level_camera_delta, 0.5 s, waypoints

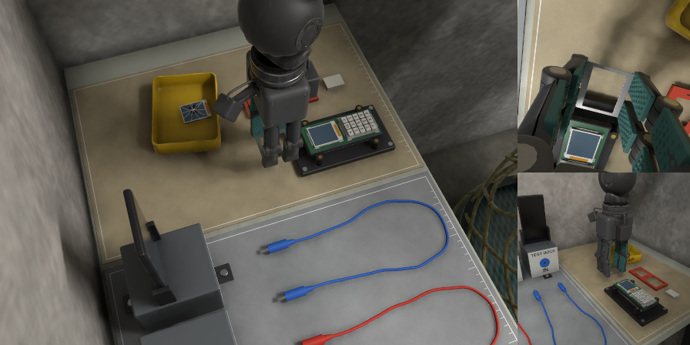R 18 601 389, -1 100 -1, -30 0 95, 41. Base. Camera 656, -1 87 49, 100 1 0

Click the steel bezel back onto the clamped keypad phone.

R570491521500500500491 B500500500
